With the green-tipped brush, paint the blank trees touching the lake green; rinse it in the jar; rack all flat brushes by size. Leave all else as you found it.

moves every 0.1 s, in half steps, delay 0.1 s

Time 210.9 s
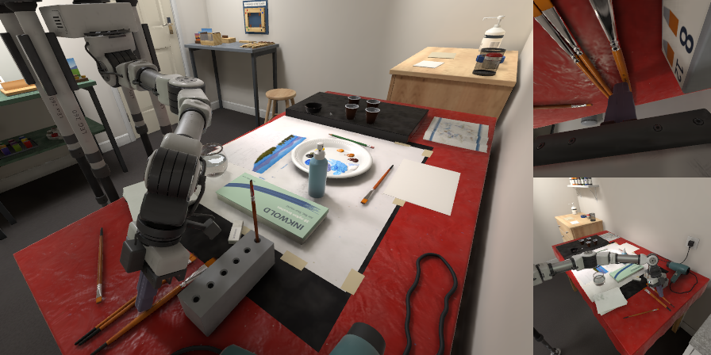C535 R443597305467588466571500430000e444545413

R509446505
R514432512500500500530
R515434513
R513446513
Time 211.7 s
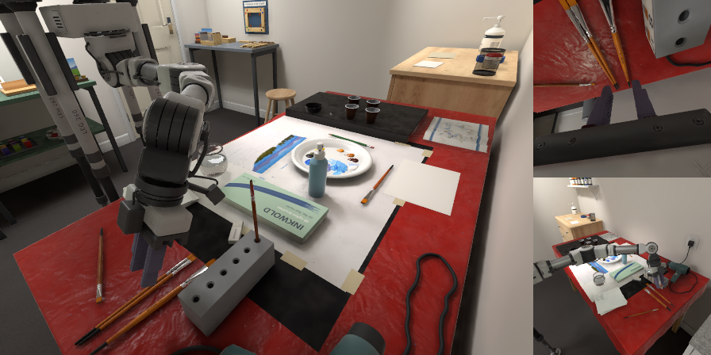C535 R447581308467588466571500430030e446537416

hold
hold
R495526491500498500495
R487552481500498500491
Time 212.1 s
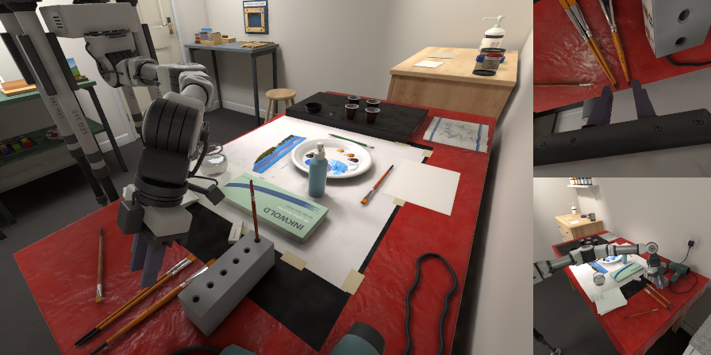C535 R447581308467588466571500430030e446537416

R484568476
R487560478500498500490
R489548485
R493538489
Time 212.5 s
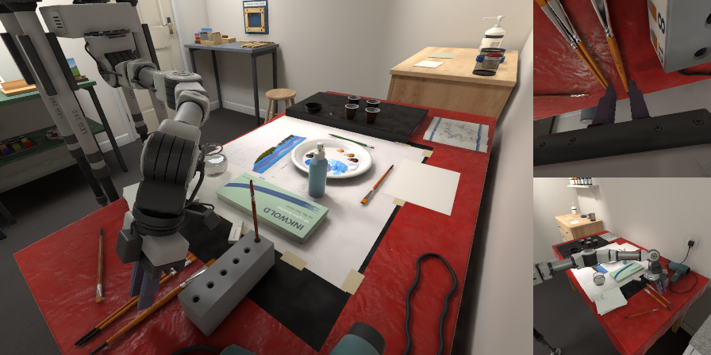C535 R444594304468588466573500431020e442543411

R494532492
R494528495
R497516497
hold
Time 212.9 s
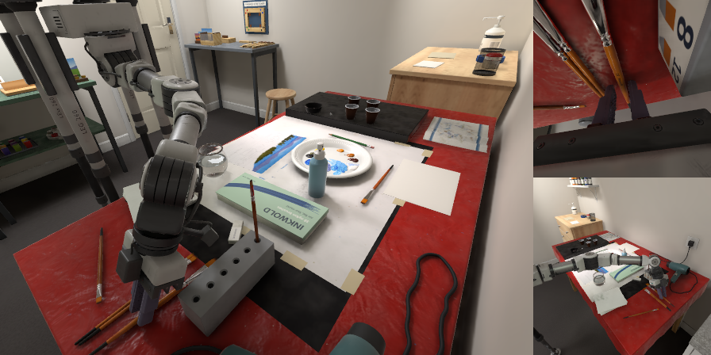C535 R442600302468588466573500431020e441546410

hold
R500504500500500500480
hold
hold
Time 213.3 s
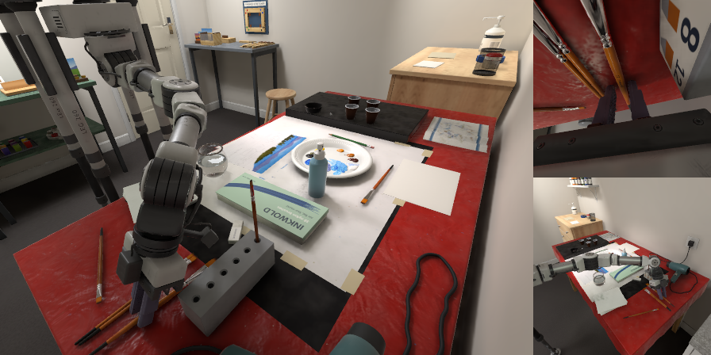C535 R442600302468588466573500431020e441546410

hold
hold
R498504499
hold
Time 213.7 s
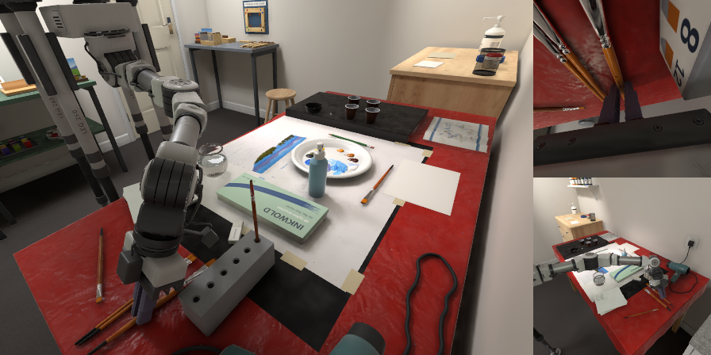C535 R443600302468588466573500431008e441546410

hold
R498484499
R500460500
R500436500495504496500
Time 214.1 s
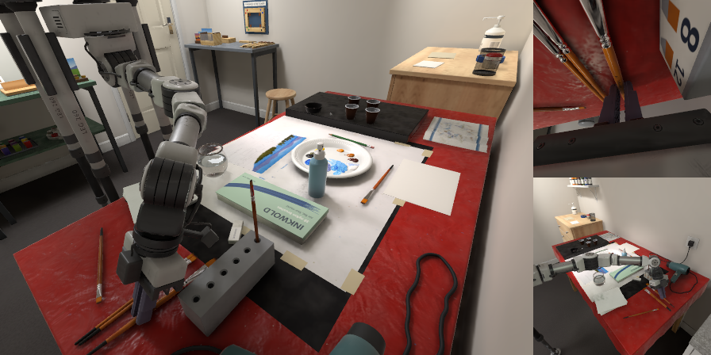C535 R442599302468588466573500431008e441545410

R502424501489508491500
R503410505476518482500
R506394508464528475500
R507392511457534461500
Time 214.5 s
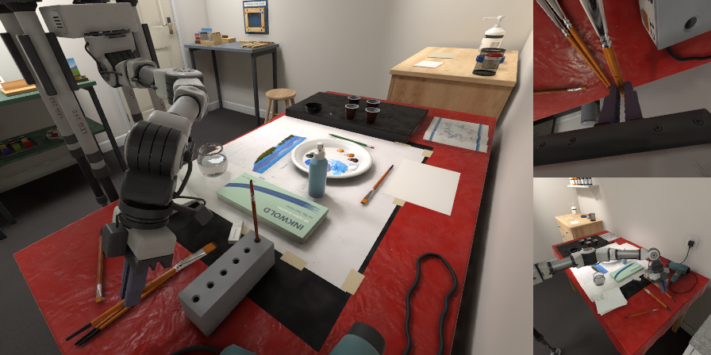C535 R443584302471587460568489427008e445539415

R507400511454534452500
R508418512459532443500
R510434513464530437500
R508450515474528431500
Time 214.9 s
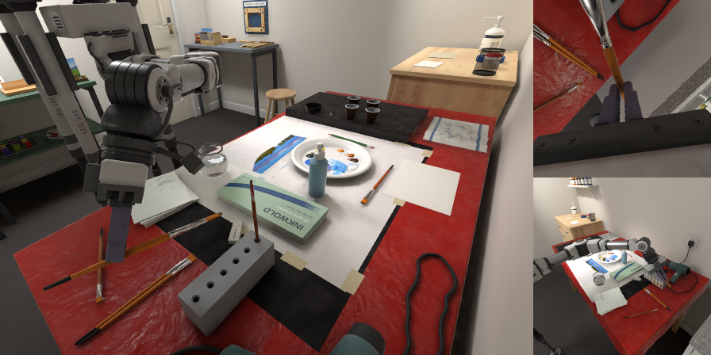C535 R444564305487579440540449424008e454531429

R510460513479524428500
R511470515489520426500e504448524
R511478515496516424500e497446513
R512486517504512423500e490444502
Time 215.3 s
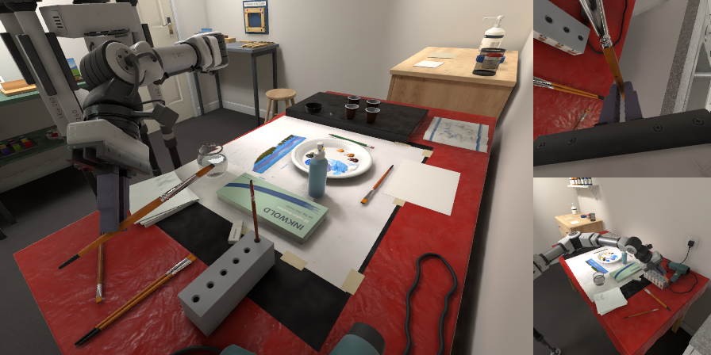C535 R447555308517568429488429430008e457518438

R513498519511510424500
R513510519519508424500
R513520519526504425500
R510530519531502432500
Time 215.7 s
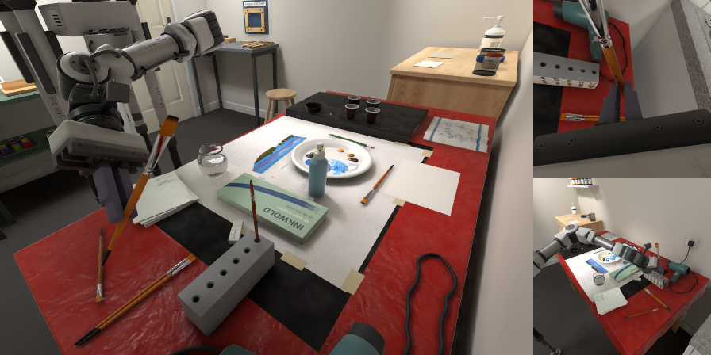C535 R449554311543559431454448428008e454510436

R509534518531500440500
R507532514528498453500
R505524509521498465500
R502514507511498481500
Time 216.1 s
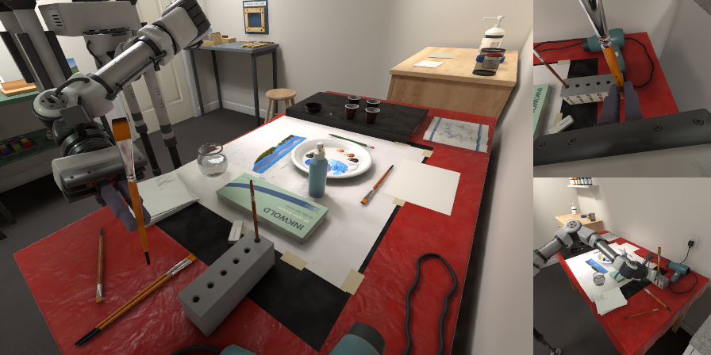C535 R451560315565548442439488421008e447504427

hold
hold
R502500501502500501500
hold
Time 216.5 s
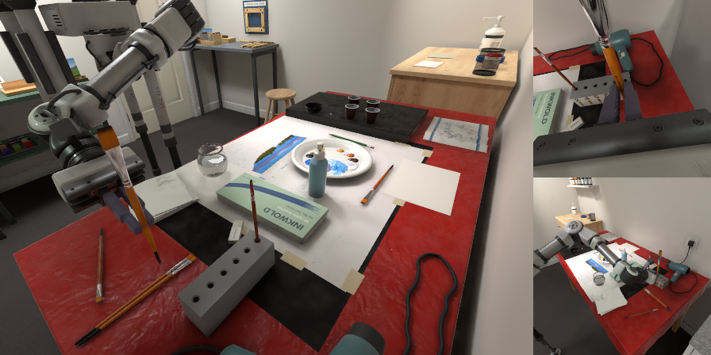C535 R451562315570545445439497421008e445504424

hold
R520500483
R538500467
R550502458
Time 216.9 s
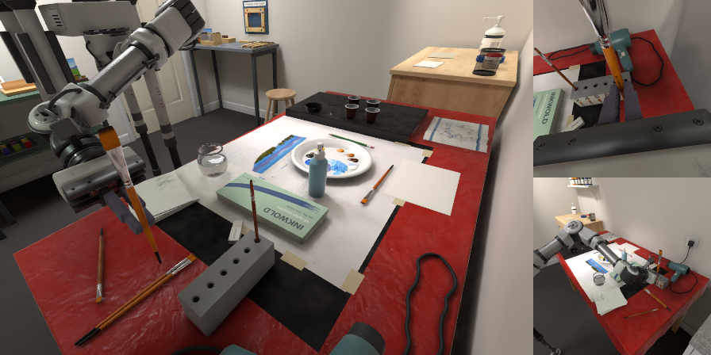C535 R454562313570546445439497421008e445505424

R553502458
R553500458
R552500460
R541504466
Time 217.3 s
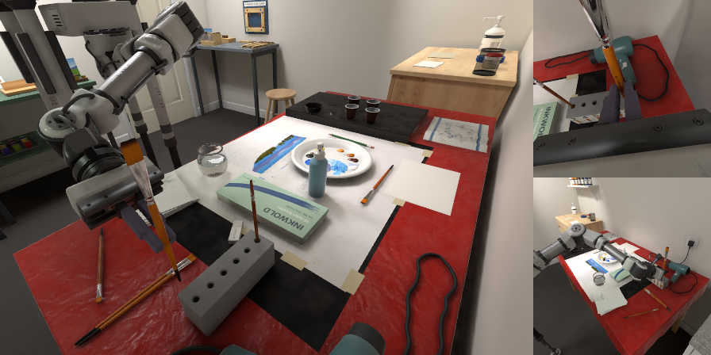C535 R464562305570546445439497420008e445509420

R529508477
R515514489
R507520495
R500524497
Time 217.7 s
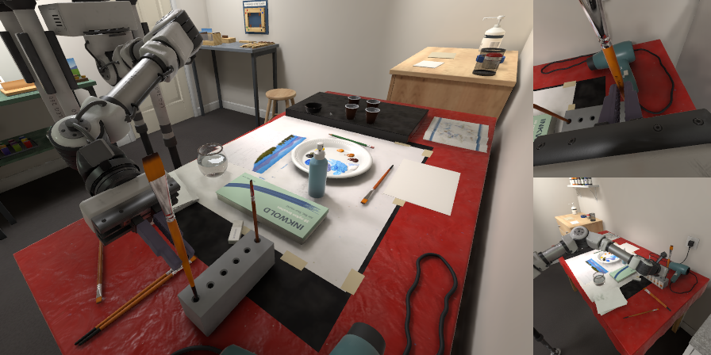C535 R470564301570546445439497421008e444512418

R498530499
R497548500
R499566502
R498570499
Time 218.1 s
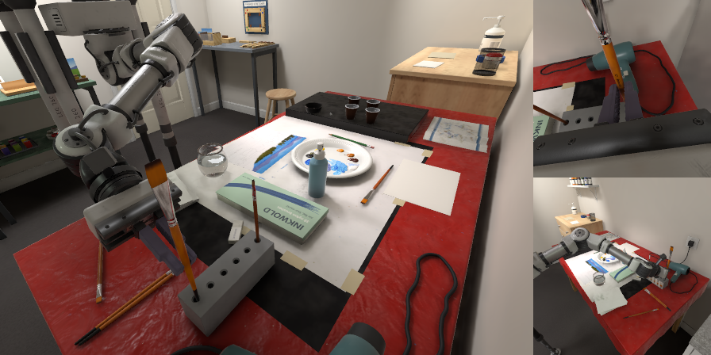C535 R470567301571543444439497421009e444515417

R500566500
R499554502
hold
hold
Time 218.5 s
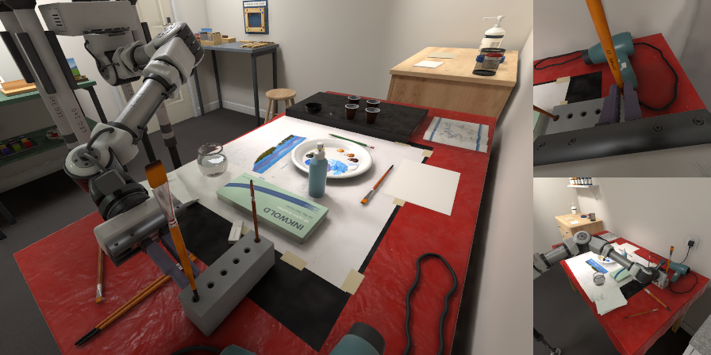C535 R470573301571543444439497421007e444518416

hold
hold
hold
R498520499
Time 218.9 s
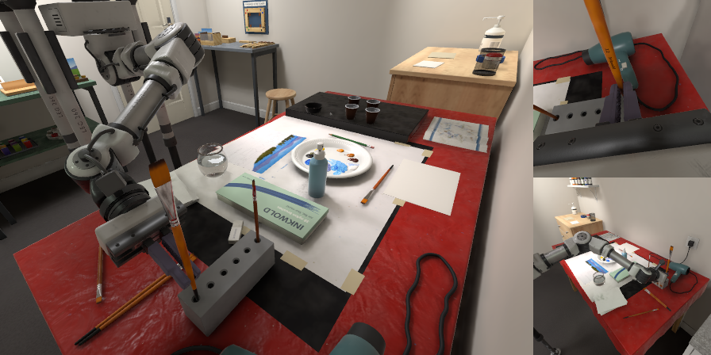C535 R470573301571543444439497421006e444518416

R500510500
R501500498
R500492500
R495486503
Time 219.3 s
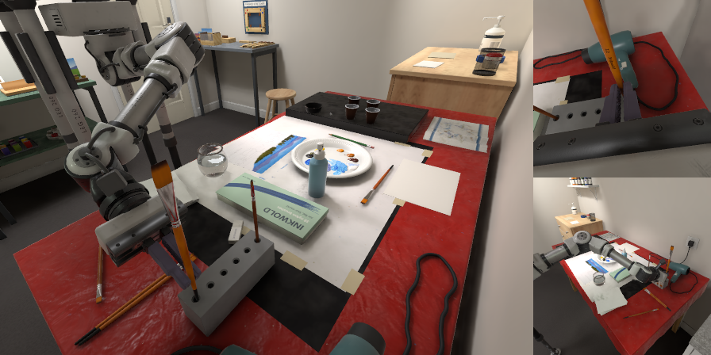C535 R470573301570545445439498421006e444517417

R491484508
R492492506
hold
hold
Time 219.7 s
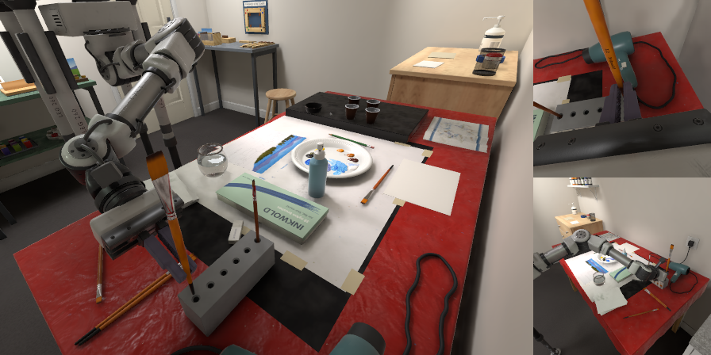C535 R469571302570546445439497421006e445515418

R498508499
R498514499
R500518500
R500516500
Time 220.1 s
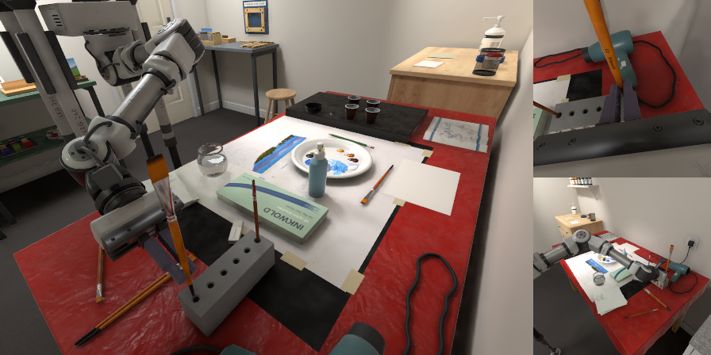C535 R469572301570546445439497421006e445516417

R500514500
R500512500
R500508500
hold
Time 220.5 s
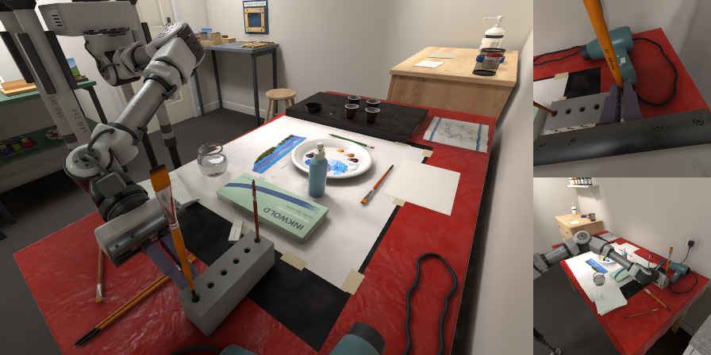C535 R469575301570546445439497421006e445517417

hold
R500512500
R500524500
R500528500
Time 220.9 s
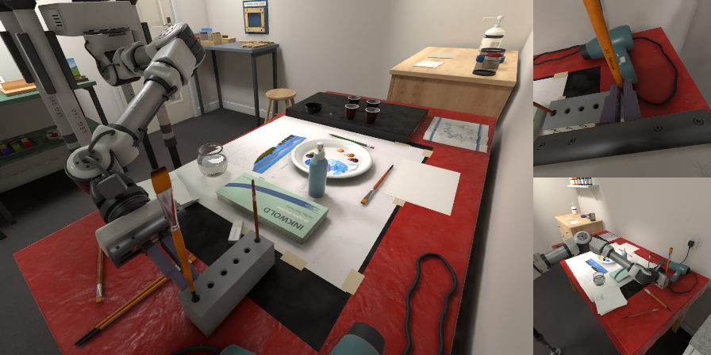C535 R469576301570546445439497421006e445518417

R500524500
R500518500
R500514500
hold
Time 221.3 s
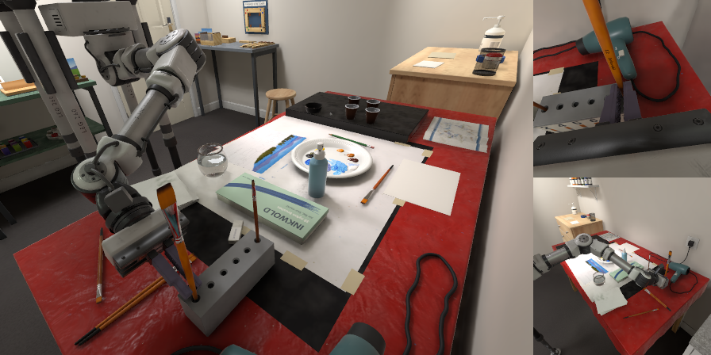C535 R469582301570546445439497421006e445521416

hold
hold
R499500502500500500510
R493498505499500502507
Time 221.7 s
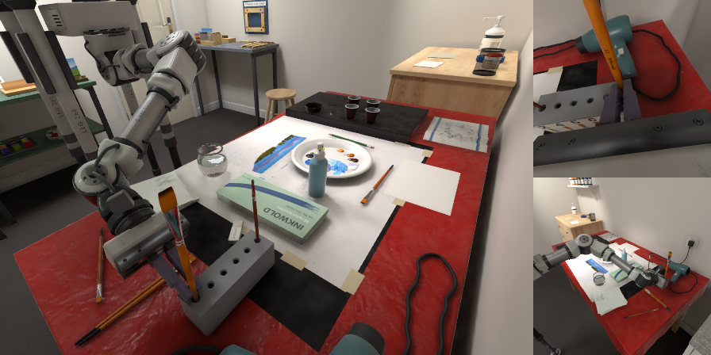C535 R469582301570546445439497421006e445521416

R473490519
R450480539499500502514
R434470552494500508500
R437466551486500520525
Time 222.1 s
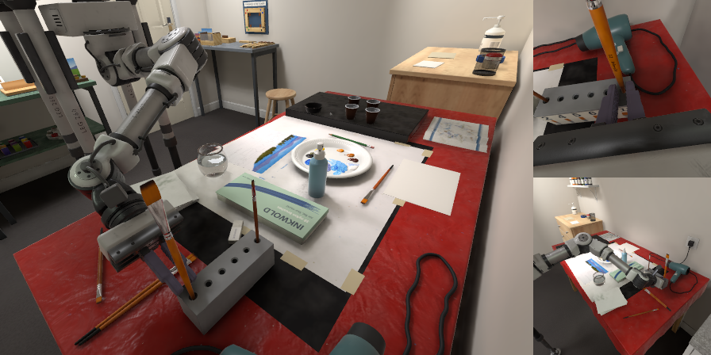C535 R462579306569546444439496421013e447517420

R456464537474500538500
R475464521462502555533
R488466511458500566500
R492472506460498573500
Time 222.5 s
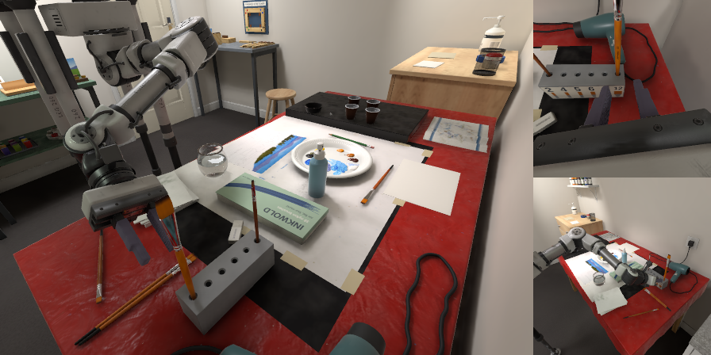C535 R454573313558551436443469424042e453516430

R492478506464496577500
R492484506472496578500
R492490509480496580500
R492494509488494581500
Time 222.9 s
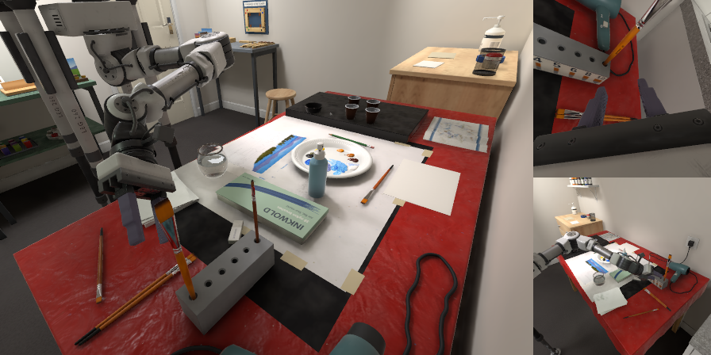C535 R452569314531556423473428436046e460525445

R491500511495492581500
R490504512503490581500
R491508514512488580500e502548510
R491512514519488581500
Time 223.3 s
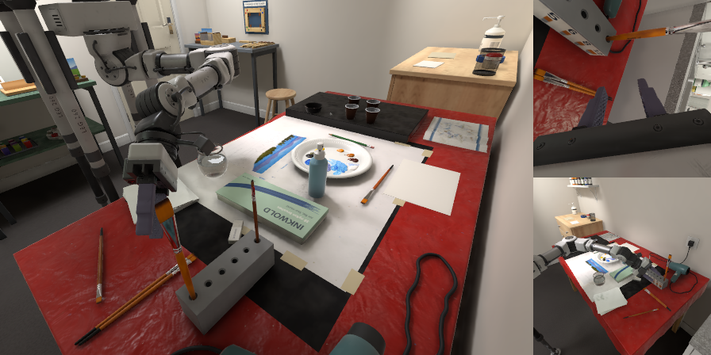C535 R451569317501562421521423440046e463533452

R492520516527486577500
R490526518534486572500
R490532518539484566500
R494536516539484559500
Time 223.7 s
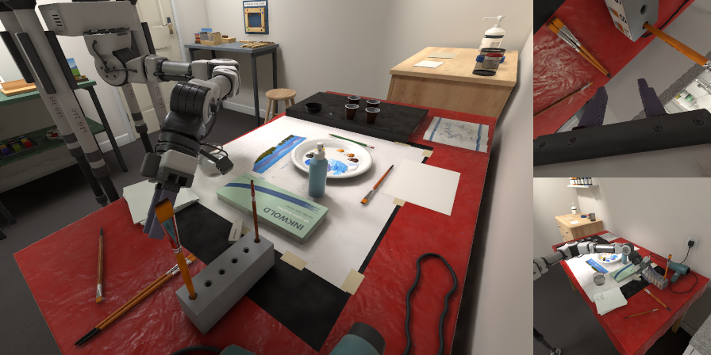C535 R449572320473568431561457434046e462542450

R494532513535486545500
R497526510527490530500
R498514506516494516500
R499506502505498507500
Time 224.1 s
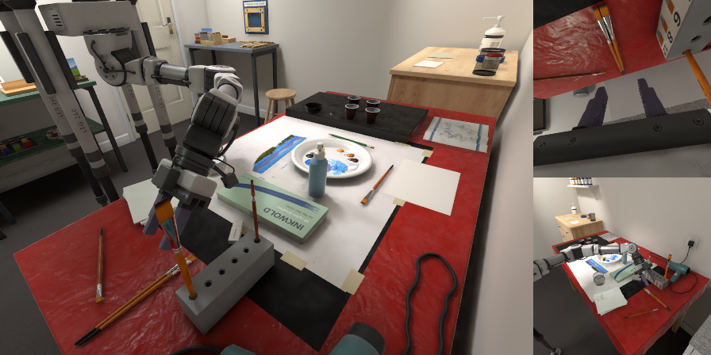C535 R448578323456570444576496435046e460545444

hold
R500500500
R500504497500500497483
R487520484495500493500
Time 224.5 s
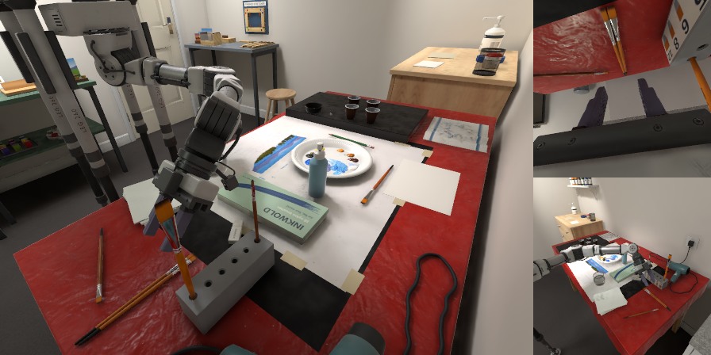C535 R448579323454570446576500436046e460545444

R471538466491500490464
R462554455489502485500
R462554452489502485466
R468548460489500488500
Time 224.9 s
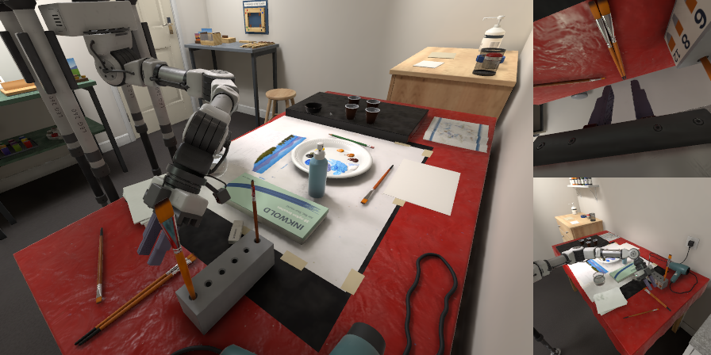C535 R442587316459570442575490435013e458549439

R477538471492500491500
R484530482495500493500
R489526488
R495524493
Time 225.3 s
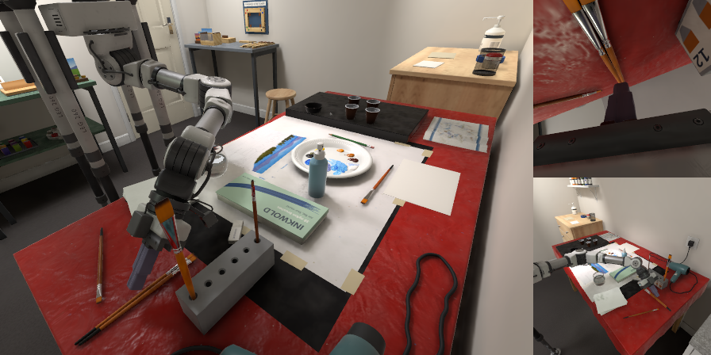C535 R438594311463570439575483436000e456551437

R497522495
R496514499
R493506502
R488506508
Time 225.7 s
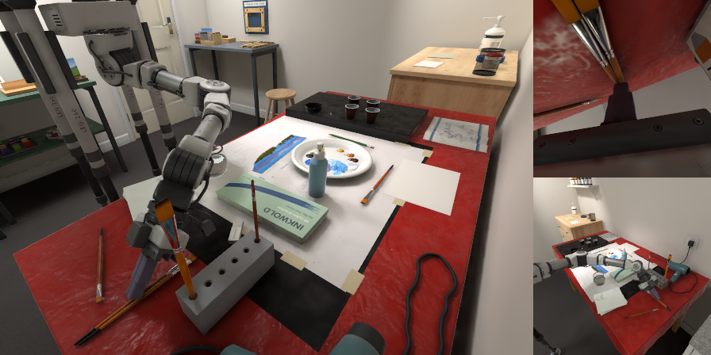C535 R437598310463570438575482436000e456553436

R483508514
R480508517
R480510517
R482508516
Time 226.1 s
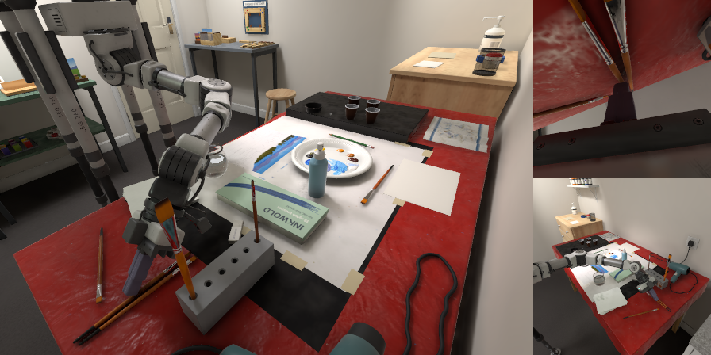C535 R434598312463569438575482436000e457553439

R484508513
R490506509
R496504505
R502492501
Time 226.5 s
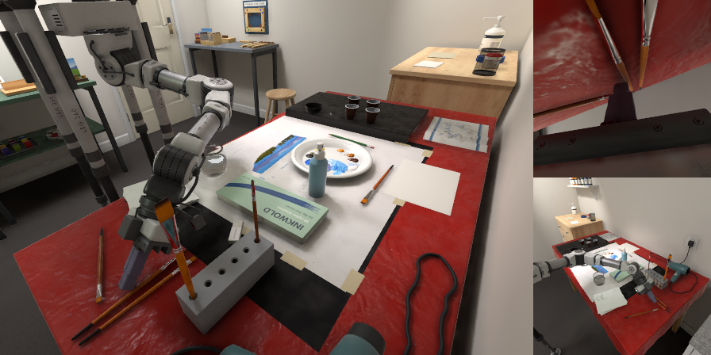C535 R431599314463569438575482436000e458553441

R505478504502500501510
R511464509503500505500
R519460518508500509522
R528458526511500512500
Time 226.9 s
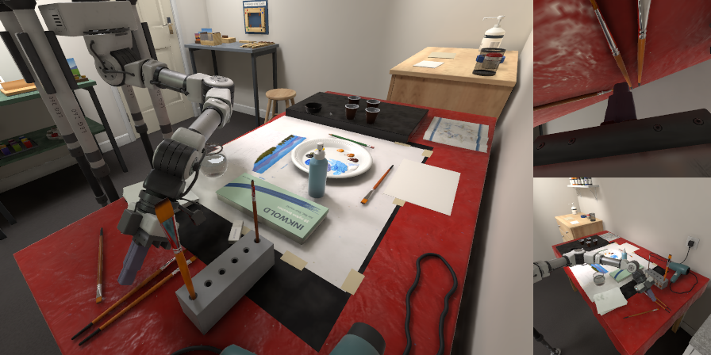C535 R432595315463570439575484436003e458551441

R533456530513500513512
R531460526513500513500
R522468521511500512500
R512484510
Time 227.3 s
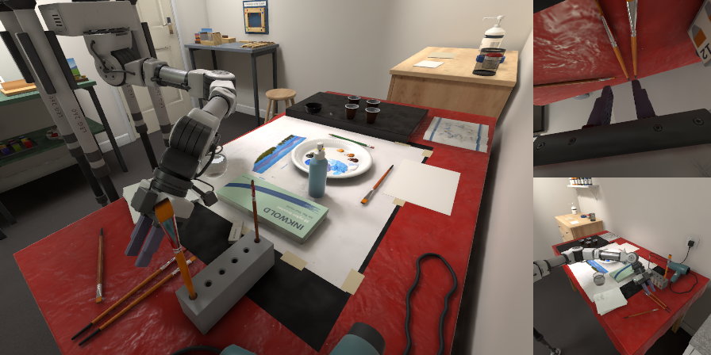C535 R438586321456571444576496435029e459548444

R505494504
hold
hold
hold
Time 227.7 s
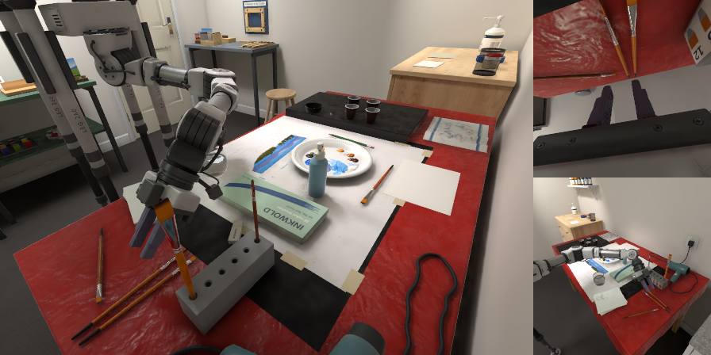C535 R439584322454571446576500435029e460547444

R488520483500498500494
R477540468500496500488
R471552460500496500500
R474546463500496500487
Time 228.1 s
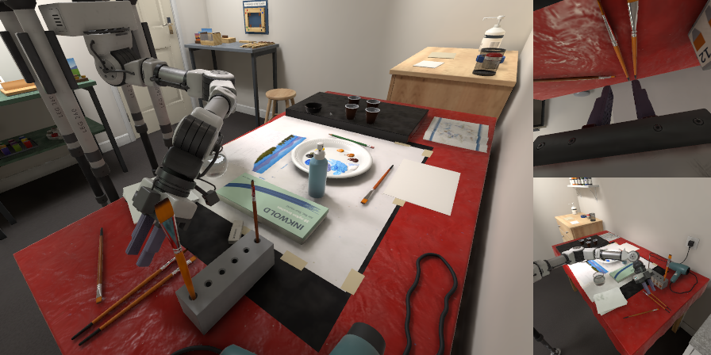C535 R436589318455571446577500436027e458549439

R480540471500496500500
R487534481
R493530489
R495526493
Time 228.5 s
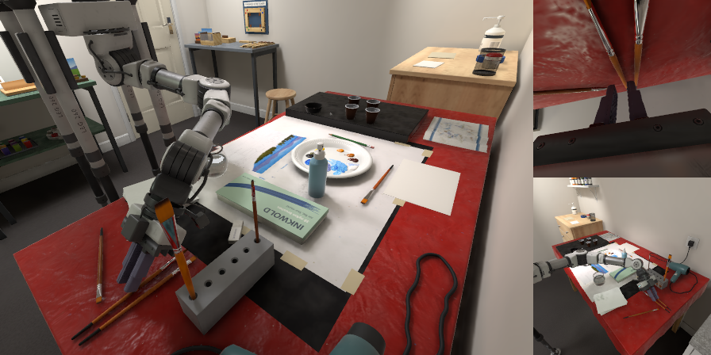C535 R433597313456571445578500438016e455553435

R495516496
R498506499
hold
R500504500500500500484
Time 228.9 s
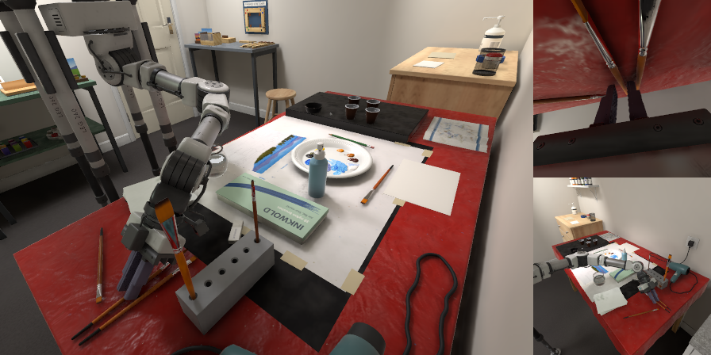C535 R432599312456571445578500438016e455554435

hold
hold
hold
hold
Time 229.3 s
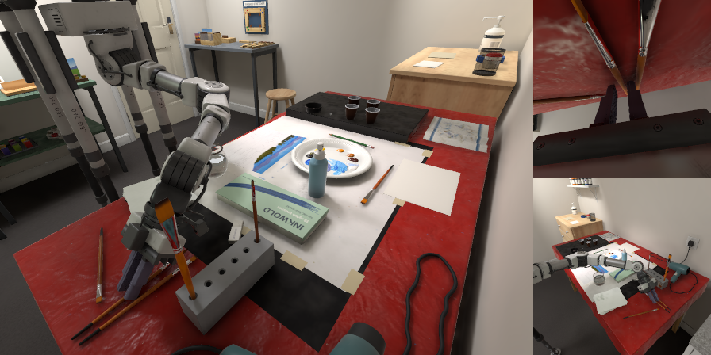C535 R432599312456571445578500438015e455554435

hold
hold
hold
R500482500
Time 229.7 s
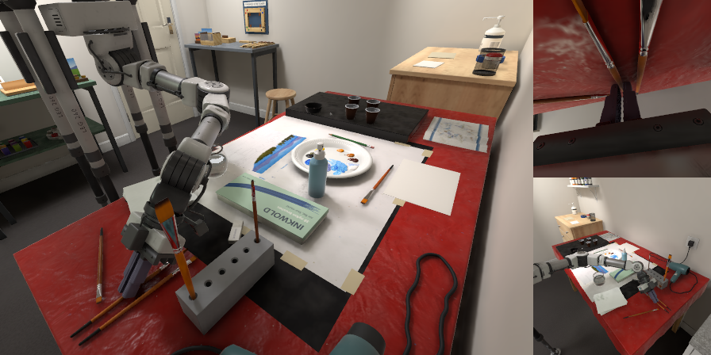C535 R432599312456571445578500438005e455554435

R501460498498500499500
R509440502492504488500
R518440510485508474500
R530450517476514457500
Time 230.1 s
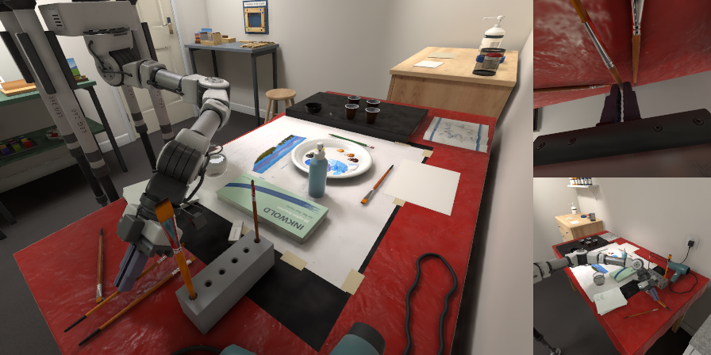C535 R433591312459571443577493437005e457548437

R540460520471520444500
R546462523473524433500
R548462527475526427500
R547462528483526423500
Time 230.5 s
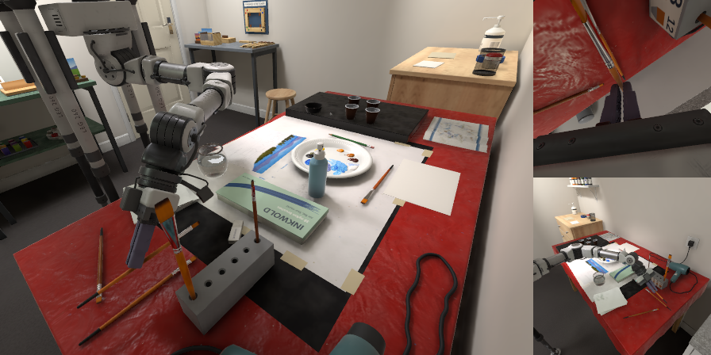C535 R441583317480572434556453432005e461538447

R549462528491524423500
R549462528500524422500
R550462531506524421500
R550464534516526422500
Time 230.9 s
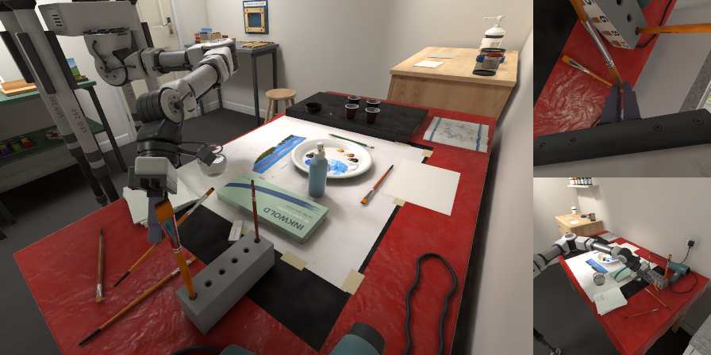C535 R451575323508572431510431429005e462522452

R548462532523526425500
R548462532532524428500e478420492
R548462532536524431500e482446490
R546464533541522438500e491478490
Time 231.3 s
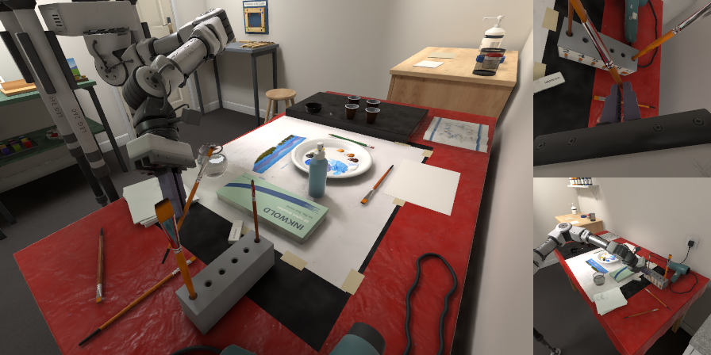C535 R460568329531572438468447422005e459509452

R543468530542520446500e496498489
R534474525537516458500e495496488
R524480518528512469500e496496489
R512488510517506483500e498498493
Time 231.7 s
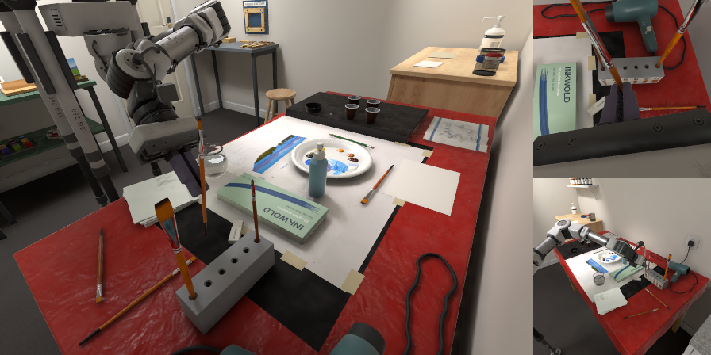C535 R468561335551572453443487419005e457506450

R505496504
hold
hold
R521502484500502500500
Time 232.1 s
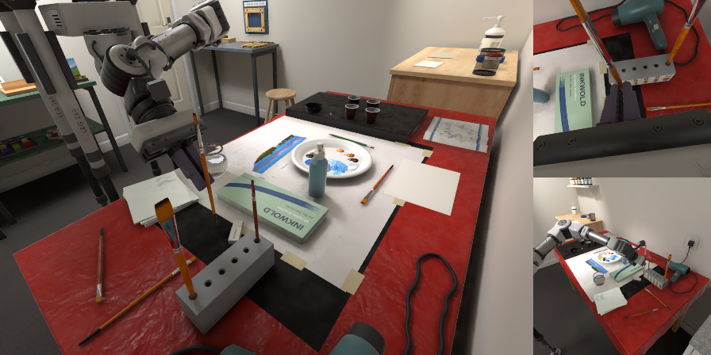C535 R470560336555571457440498420005e457506449

R541502466500504500500
R554504457500504500500
R553502455498504499500
R546504463498504499500
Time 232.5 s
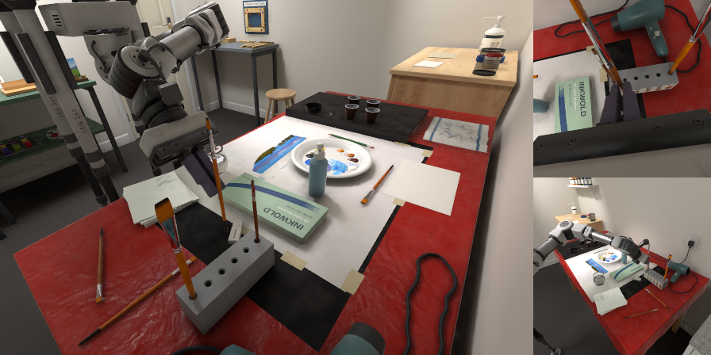C535 R478560330554571456439498421005e457509444

R537506471
R523514482500502500500
R509520492
R503526497
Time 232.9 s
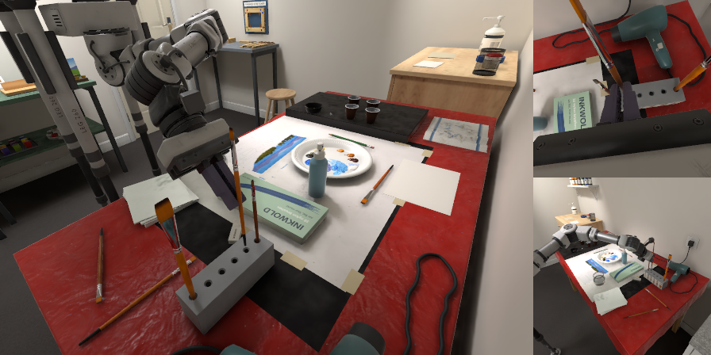C535 R485562324554571455437498422005e457512441

R500528500
R500536500
R500544500
R500544500
